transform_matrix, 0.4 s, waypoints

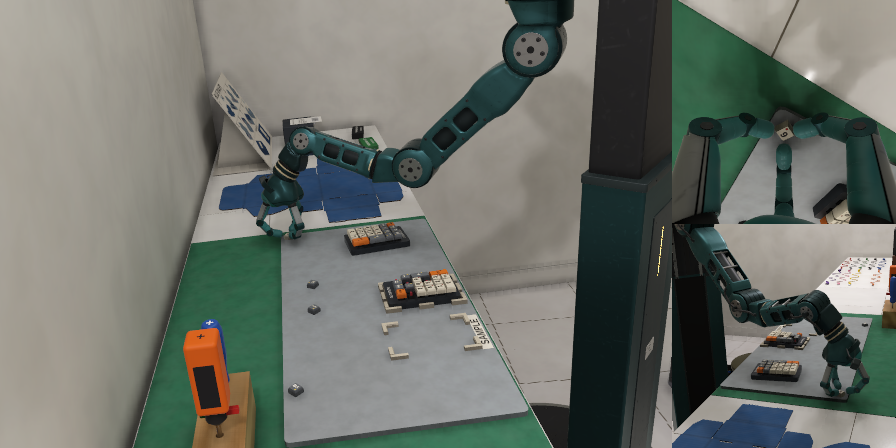R 608 201 16, 0 0 -100, -71 -71 1, 25, tips 0 -21 136, 18 10 137, -18 10 136. Base. Camera -482 1188 663, 63 -67 -39, -75 -65 -9
matrix: 0.709 -0.706 -0.004 0.608 -0.706 -0.709 -0.005 0.201 0.001 0.006 -1.000 0.016; gripper: 0.025; thumb: 0.000 -0.021 0.136; index: 0.018 0.010 0.137; middle: -0.018 0.010 0.136
base: 0.000 0.000 0.000

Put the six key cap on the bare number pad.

matrix: 0.709 -0.706 -0.002 0.608 -0.706 -0.709 -0.004 0.201 0.001 0.004 -1.000 0.011; gripper: 0.022; thumb: 0.000 -0.018 0.136; index: 0.016 0.009 0.137; middle: -0.016 0.009 0.136
